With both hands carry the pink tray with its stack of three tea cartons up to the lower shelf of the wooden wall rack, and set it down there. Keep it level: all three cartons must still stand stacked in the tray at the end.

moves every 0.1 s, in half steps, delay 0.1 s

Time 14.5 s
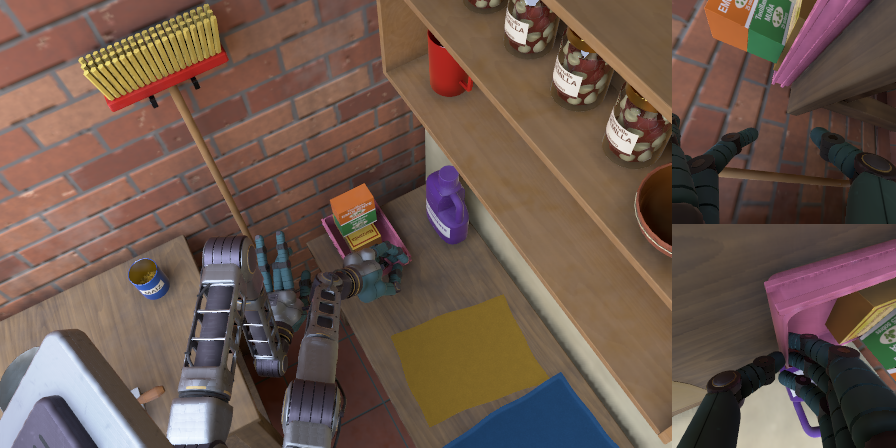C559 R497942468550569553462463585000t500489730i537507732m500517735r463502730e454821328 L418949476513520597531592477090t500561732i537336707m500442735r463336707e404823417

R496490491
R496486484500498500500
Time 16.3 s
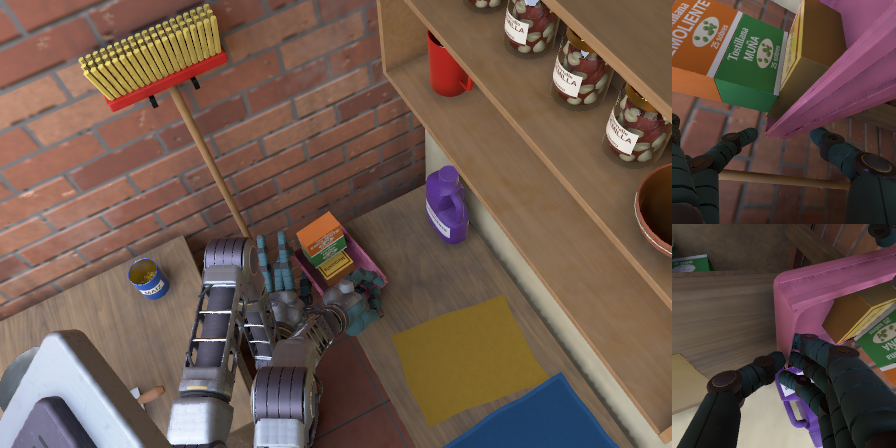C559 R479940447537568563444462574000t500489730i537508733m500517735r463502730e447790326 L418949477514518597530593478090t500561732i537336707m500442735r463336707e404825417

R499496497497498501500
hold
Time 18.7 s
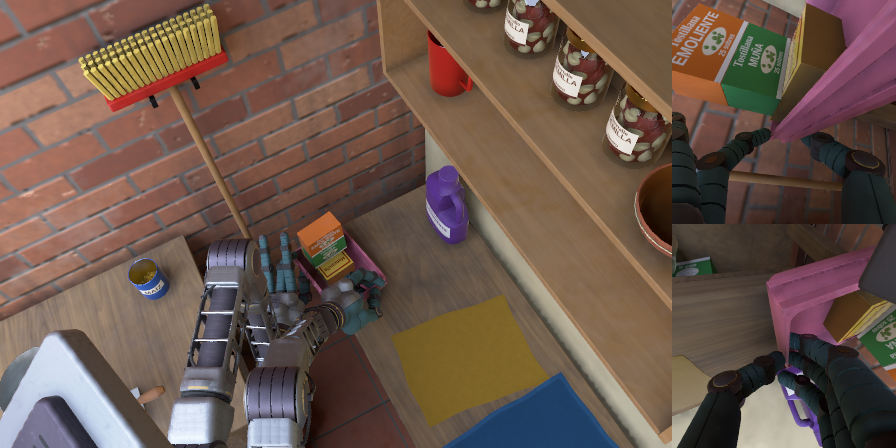C559 R479940447540569560448463577000t500488731i537507733m500517736r463501730e443791326 L419947476514514598528594482048t500542731i537342713m500466733r463342713e406826417

R500496496 Lt500490498i500511507m500512497r500511507
Lt500492498i500511507m500509497r500511507
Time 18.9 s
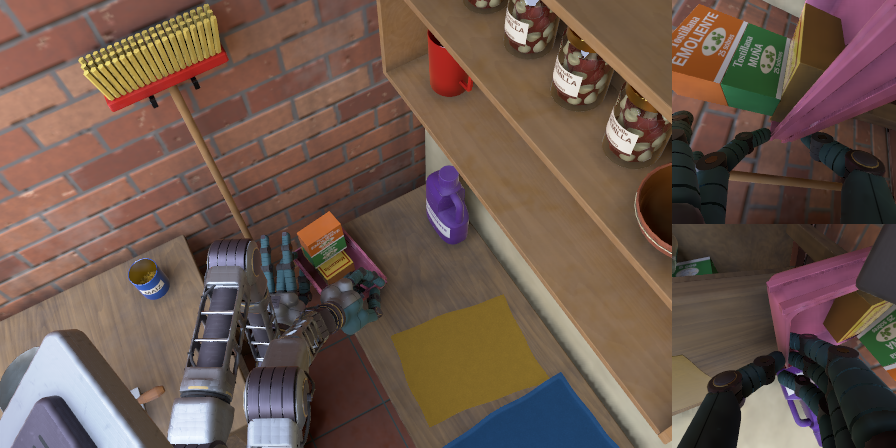C559 R479940447540569560448463577000t500488731i537507733m500517736r463501730e443791326 L419947476514514598528594482048t500542731i537349718m500466733r463349718e406826417

Rt500515493m500480491 Lt500493498i500509506m500507498r500509506
Lt500494498i500511506m500506498r500511506
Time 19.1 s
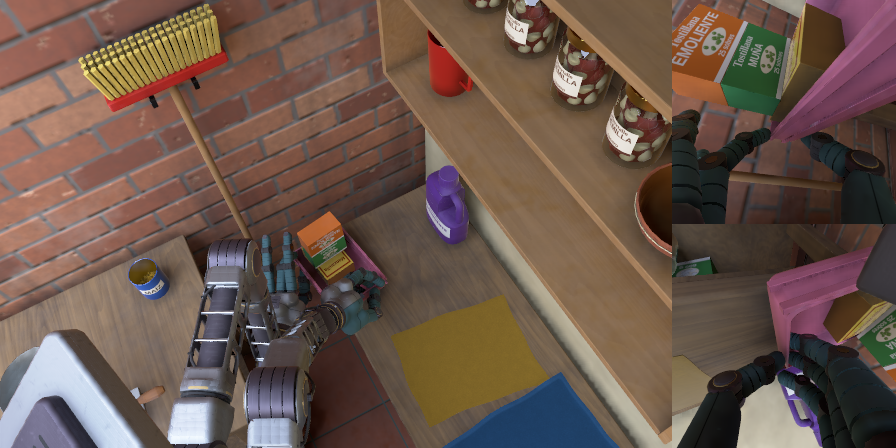C559 R479940447540569560448463577000t500488731i537507733m500517736r463501730e443791326 L419947476514514598528594482049t500542732i537358723m500465734r463358723e406826417

Lt500495499i500508505m500506499r500509505
Lt500494499
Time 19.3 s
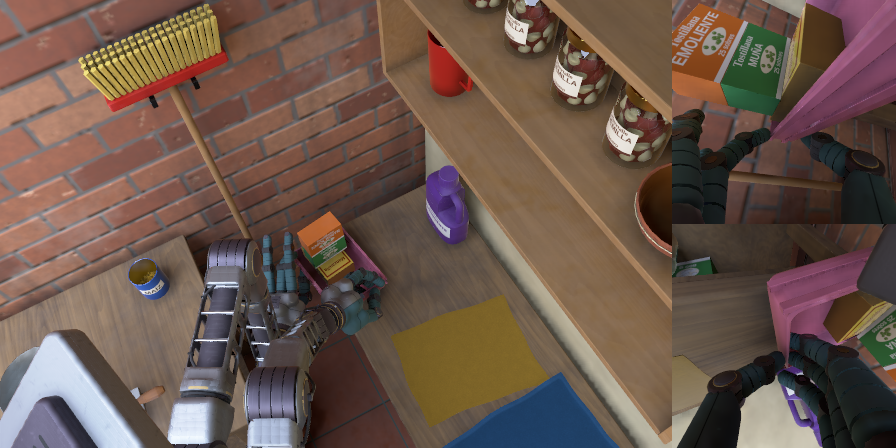C559 R479940447540569560448463577000t500488731i537507733m500517736r463501730e443791326 L419947476514514598528594482049t500542732i537363727m500465734r463363727e406826417

Lt500493499i500504502m500508498r500505502
L498494499i500502501
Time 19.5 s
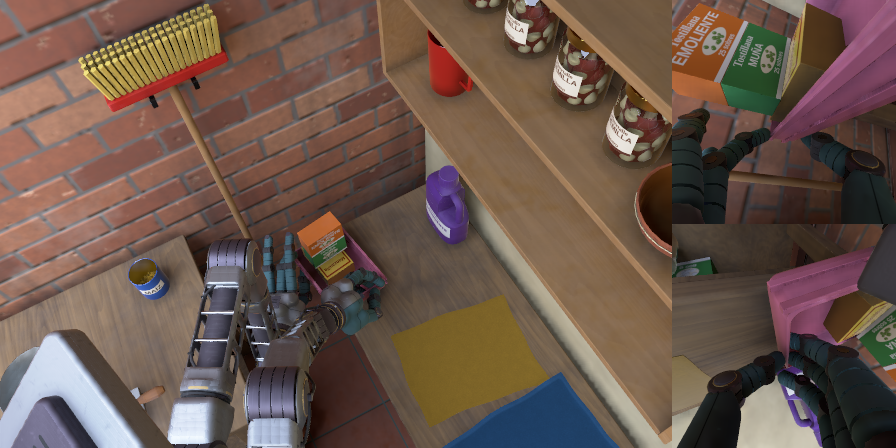C559 R479940447540569560448463577000t500488731i537507733m500517736r463501730e443791326 L419947476514514598528594482050t500542732i537367729m500465734r463368729e406826417

Lt500494498m500507498r500504502
Li500502500m500506498r500505502
Lt500495499i500502500m500505499
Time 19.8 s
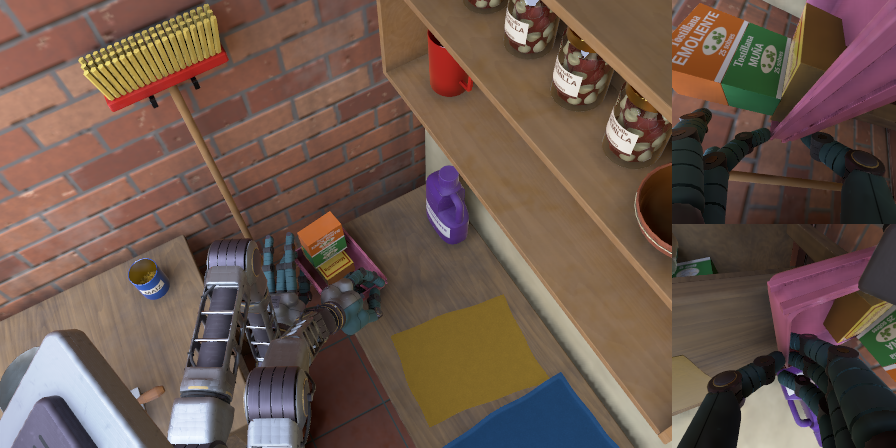C559 R479940447540569560448463577000t500488731i537507733m500517736r463501730e443791326 L419947476514514598528594482049t500542732i537369730m500465734r463372731e406826417

Li500502501
Lt500493498i500504502m500507498
